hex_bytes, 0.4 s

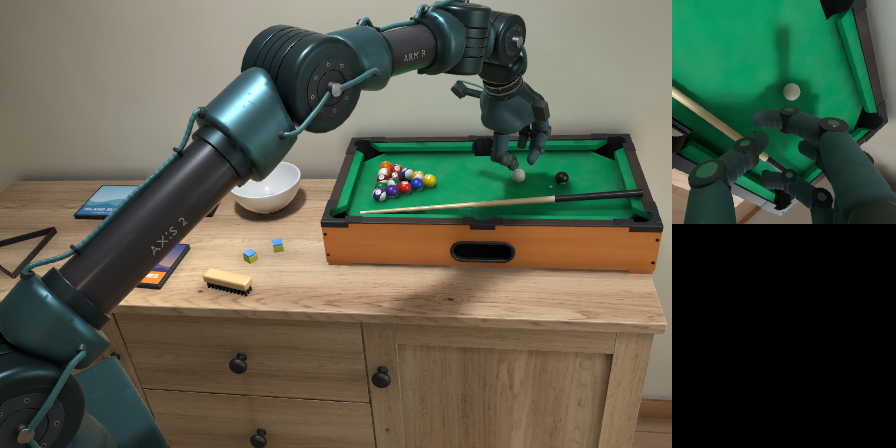R 257 565 1031, 26 93 26, 65 -36 66, 30, tips 0 -25 144, 35 -17 127, 12 23 146, -12 22 146, -35 -17 126. Camera 727, -6 55 83, 99 11 0

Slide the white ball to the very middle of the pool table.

86885281D7857C82A8C308008008008007F07C08008008008008008008007F17C1
